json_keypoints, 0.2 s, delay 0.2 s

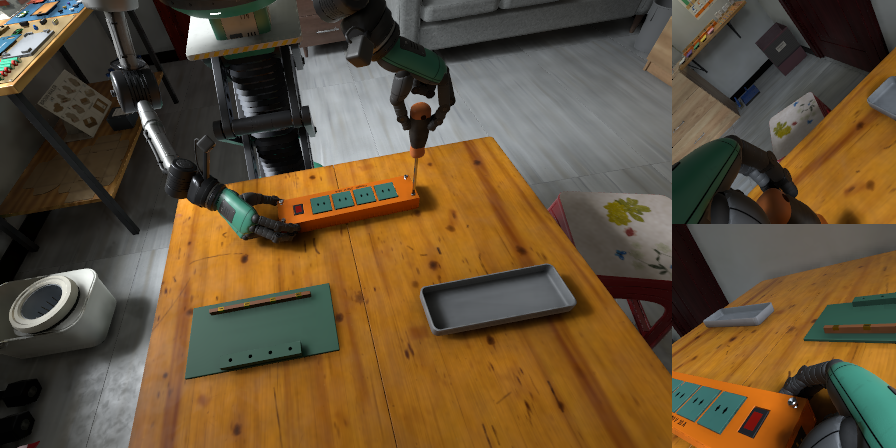R 467 48 704, -20 81 -55, 97 24 0, 68, tips 15 6 124, 23 90 125, 6 88 125, -10 43 56, -22 42 51. L 485 310 894, -2 5 -100, -15 -99 -4, 24, tips 14 -27 124, 23 -65 125, 6 -67 126, -10 -43 56, -21 -38 54. Base. Camera 961 143 1237, -64 0 -77, 13 99 -10
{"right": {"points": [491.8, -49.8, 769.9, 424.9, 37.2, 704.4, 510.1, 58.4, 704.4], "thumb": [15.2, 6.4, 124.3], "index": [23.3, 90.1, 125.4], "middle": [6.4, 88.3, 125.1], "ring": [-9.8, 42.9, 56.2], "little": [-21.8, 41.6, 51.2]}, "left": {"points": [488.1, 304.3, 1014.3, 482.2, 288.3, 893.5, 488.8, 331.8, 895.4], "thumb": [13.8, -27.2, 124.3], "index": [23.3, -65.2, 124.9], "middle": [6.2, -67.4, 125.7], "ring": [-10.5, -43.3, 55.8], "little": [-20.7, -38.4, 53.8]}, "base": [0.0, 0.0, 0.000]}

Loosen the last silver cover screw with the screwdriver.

{"right": {"points": [492.2, -49.6, 770.1, 432.3, 39.0, 704.7, 503.0, 56.8, 704.6], "thumb": [17.9, 36.1, 120.4], "index": [22.6, 74.2, 125.1], "middle": [6.4, 71.7, 122.4], "ring": [-10.1, 42.4, 56.0], "little": [-21.3, 41.1, 51.5]}, "left": {"points": [492.0, 305.6, 1017.0, 488.6, 296.5, 896.5, 483.4, 325.4, 898.0], "thumb": [16.9, -54.4, 115.1], "index": [21.6, -53.6, 120.9], "middle": [5.7, -52.2, 119.9], "ring": [-10.6, -43.4, 55.5], "little": [-19.8, -38.4, 54.0]}, "base": [-0.1, -0.1, 0.000]}
